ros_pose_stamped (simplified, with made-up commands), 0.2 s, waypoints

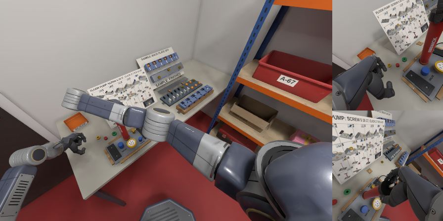R 585 94 1002, 0 0 -100, 59 -81 0, 40, tips 15 18 124, 24 73 125, 6 73 125, -10 40 65, -22 39 59. L 526 286 893, 1 -34 -94, -100 -3 0, 19, tips 17 -23 106, 17 -71 108, 6 -43 74, -10 -40 66, -21 -39 60. Base. Camera 109 -23 1499, 64 -21 -74, -31 -95 0
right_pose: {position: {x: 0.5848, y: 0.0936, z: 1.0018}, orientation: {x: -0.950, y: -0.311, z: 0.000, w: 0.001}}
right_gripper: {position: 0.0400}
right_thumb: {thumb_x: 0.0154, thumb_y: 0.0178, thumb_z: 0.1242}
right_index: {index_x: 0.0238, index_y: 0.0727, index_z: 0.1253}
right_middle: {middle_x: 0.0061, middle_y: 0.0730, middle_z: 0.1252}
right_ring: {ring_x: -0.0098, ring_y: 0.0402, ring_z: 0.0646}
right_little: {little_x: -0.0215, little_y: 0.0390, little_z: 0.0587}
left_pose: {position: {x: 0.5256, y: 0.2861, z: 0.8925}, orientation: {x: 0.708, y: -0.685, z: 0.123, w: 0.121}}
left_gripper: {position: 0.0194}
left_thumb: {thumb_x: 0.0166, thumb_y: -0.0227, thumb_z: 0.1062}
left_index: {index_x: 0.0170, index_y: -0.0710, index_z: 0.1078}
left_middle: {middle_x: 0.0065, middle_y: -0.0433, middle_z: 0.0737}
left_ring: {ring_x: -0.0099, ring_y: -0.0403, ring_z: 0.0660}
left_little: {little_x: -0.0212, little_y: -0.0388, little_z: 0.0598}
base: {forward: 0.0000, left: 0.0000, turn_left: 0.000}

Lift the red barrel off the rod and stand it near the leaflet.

right_pose: {position: {x: 0.5850, y: 0.0933, z: 1.0035}, orientation: {x: -0.934, y: -0.357, z: 0.001, w: 0.001}}
right_gripper: {position: 0.0241}
right_thumb: {thumb_x: 0.0184, thumb_y: 0.0543, thumb_z: 0.1127}
right_index: {index_x: 0.0218, index_y: 0.0563, index_z: 0.1208}
right_middle: {middle_x: 0.0061, middle_y: 0.0566, middle_z: 0.1192}
right_ring: {ring_x: -0.0098, ring_y: 0.0402, ring_z: 0.0617}
right_little: {little_x: -0.0204, little_y: 0.0395, little_z: 0.0558}
left_pose: {position: {x: 0.5256, y: 0.2864, z: 0.8924}, orientation: {x: 0.708, y: -0.685, z: 0.123, w: 0.121}}
left_gripper: {position: 0.0195}
left_thumb: {thumb_x: 0.0162, thumb_y: -0.0219, thumb_z: 0.1065}
left_index: {index_x: 0.0172, index_y: -0.0717, index_z: 0.1082}
left_middle: {middle_x: 0.0065, middle_y: -0.0433, middle_z: 0.0738}
left_ring: {ring_x: -0.0099, ring_y: -0.0401, ring_z: 0.0653}
left_little: {little_x: -0.0210, little_y: -0.0387, little_z: 0.0599}
